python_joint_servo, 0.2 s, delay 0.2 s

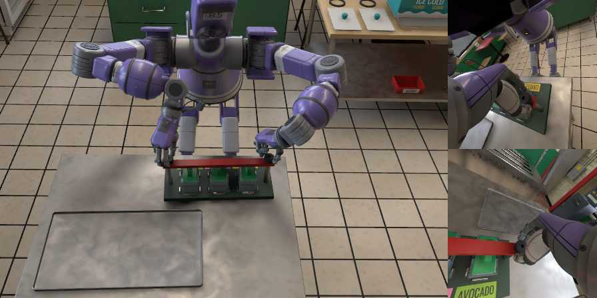R joints 152 39 -107 123 73 -89 107, 500 -122 959, 0 0 -100, 91 -41 0, 32, tips 15 22 125, 24 69 126, 6 70 126, -10 43 56. L joints 146 43 -112 79 143 -97 -105, 486 195 960, 0 0 -100, 75 66 0, 33, tips 16 -21 124, 23 -69 126, 6 -69 125, -10 -43 55. Torso joints 316. Base. Camera 1535 15 2019, -71 2 -70, 1 100 3
right.servo_j([2.653, 0.683, -1.872, 2.150, 1.282, -1.559, 1.861])
right.gripper.move(0.032)
right.move_thumb(0.015, 0.022, 0.125)
right.move_index(0.024, 0.069, 0.126)
right.move_middle(0.006, 0.070, 0.126)
right.move_ring(-0.010, 0.043, 0.056)
left.servo_j([2.541, 0.749, -1.957, 1.387, 2.489, -1.689, -1.833])
left.gripper.move(0.033)
left.move_thumb(0.016, -0.021, 0.124)
left.move_index(0.023, -0.069, 0.126)
left.move_middle(0.006, -0.069, 0.125)
left.move_ring(-0.010, -0.043, 0.055)
torso.move(0.316)
base.move(0.000, 0.000, 0.000)

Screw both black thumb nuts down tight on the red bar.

right.servo_j([2.580, 0.966, -1.808, 2.146, 1.384, -1.061, 0.809])
right.gripper.move(0.044)
right.move_thumb(0.015, 0.017, 0.125)
right.move_index(0.024, 0.076, 0.126)
right.move_middle(0.006, 0.076, 0.126)
right.move_ring(-0.010, 0.040, 0.064)
left.servo_j([2.602, 1.049, -1.928, 1.732, 2.322, -1.187, -1.001])
left.gripper.move(0.043)
left.move_thumb(0.015, -0.018, 0.124)
left.move_index(0.024, -0.076, 0.126)
left.move_middle(0.006, -0.076, 0.125)
left.move_ring(-0.010, -0.041, 0.065)
